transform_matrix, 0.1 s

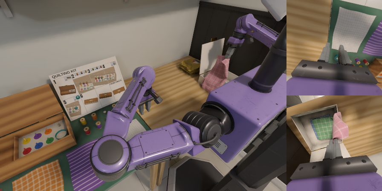R 386 -402 262, 1 18 -98, 7 98 18, 2. L 347 287 180, 0 0 -100, -1 100 0, 29. Base. Camera -65 541 717, 64 -38 -67, -53 -85 -2
right matrix: -0.997 0.072 0.012 0.386 0.073 0.981 0.181 -0.402 0.002 0.181 -0.983 0.262; gripper: 0.002
left matrix: -1.000 -0.005 0.000 0.347 -0.005 1.000 -0.003 0.287 0.000 -0.003 -1.000 0.180; gripper: 0.029
base: 0.000 0.000 0.000

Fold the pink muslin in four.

right matrix: -0.998 0.063 0.014 0.386 0.065 0.978 0.199 -0.426 -0.001 0.200 -0.980 0.247; gripper: 0.000
left matrix: -1.000 -0.005 -0.001 0.347 -0.005 1.000 -0.003 0.287 0.001 -0.003 -1.000 0.180
